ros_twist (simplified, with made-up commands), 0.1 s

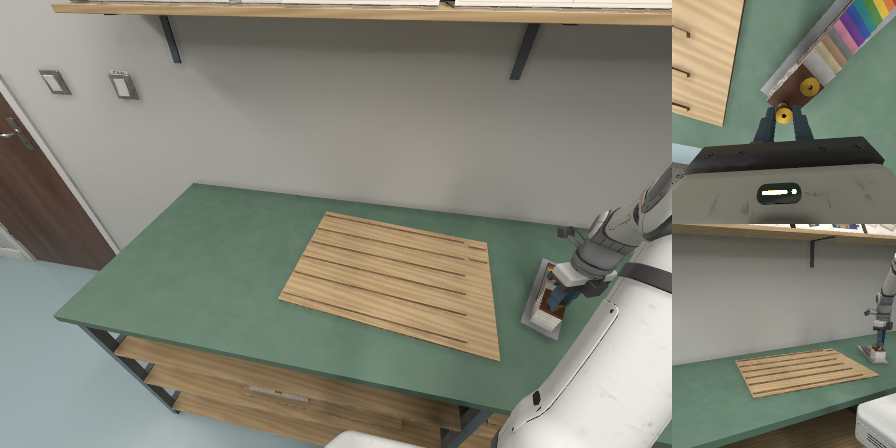R 512 -280 106, 0 0 -100, 35 -94 0, 24. Base. Camera 7 167 698, 75 15 -65, 19 -98 0

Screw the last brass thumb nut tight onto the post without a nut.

twist: {linear: {x: 0.001, y: 0.000, z: -0.015}, angular: {x: 0.00, y: 0.00, z: 0.00}}
gripper: {position: 0.013}
cmd_vel: {linear: {x: 0.000, y: 0.000}, angular: {z: 0.00}}
